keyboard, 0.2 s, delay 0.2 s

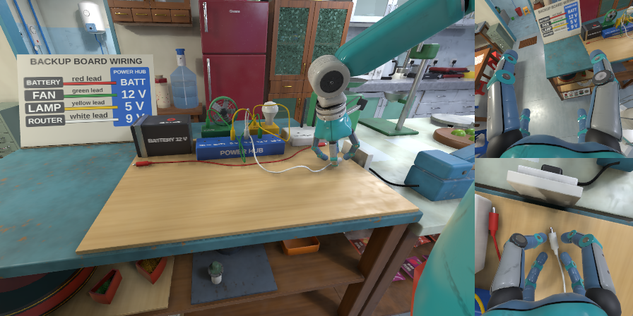R 257 239 462, 36 92 15, -35 28 -89, 34, tips 0 -24 123, 24 0 123, 0 24 123, -24 0 123. L -448 -157 -156, -15 50 85, 82 -42 39, 126, tips 0 73 123, 73 0 123, 0 -73 123, -73 0 123. Base. Head -44 28. Camera 272, 0 47 88, 100 0 0

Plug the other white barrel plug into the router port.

R> d4 r2 w1
